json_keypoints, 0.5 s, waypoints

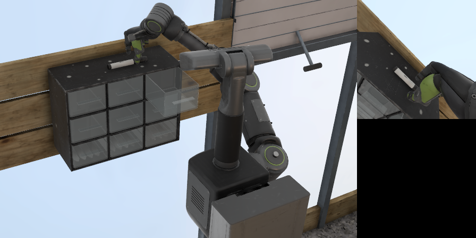R 582 6 1346, 12 1 -99, 99 5 12, 25, tips 16 22 113, 17 77 113, 6 50 71, -12 46 63, -26 44 58. Camera -936 733 2187, 72 -43 -54, -49 -87 4
{"arm": {"points": [567.6, 5.2, 1465.4, 560.1, 5.2, 1343.6, 604.7, 7.3, 1349.1], "thumb": [16.2, 22.4, 113.3], "index": [17.2, 77.2, 113.2], "middle": [6.5, 50.0, 70.6], "ring": [-11.8, 45.9, 63.3], "little": [-25.9, 43.5, 57.7]}}

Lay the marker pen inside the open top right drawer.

{"arm": {"points": [595.0, 17.1, 1463.4, 580.2, 17.1, 1342.2, 625.5, 16.9, 1345.1], "thumb": [16.3, 22.6, 113.3], "index": [17.0, 78.0, 113.2], "ring": [-11.7, 46.1, 62.7], "little": [-25.9, 43.5, 57.5]}}
